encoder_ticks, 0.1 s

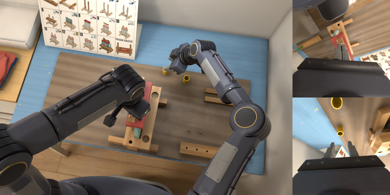R joints 16 70 40 59 -35 53 -59, 657 -76 107, 13 48 -87, -97 26 0, 42. L joints -56 26 -22 99 -7 69 9, 368 9 309, -1 0 -100, 49 87 -1, 3. Torso joints 549. Base. Camera 110 -91 1166, 34 7 -94, 18 -98 -1
2235,2846,2498,2717,1652,2655,1372,42,1408,2342,1797,3178,1969,2832,2154,3,549,0,0,2048

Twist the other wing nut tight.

2235,2846,2498,2716,1652,2655,1372,42,1409,2343,1798,3183,1967,2819,2149,43,549,0,0,2048
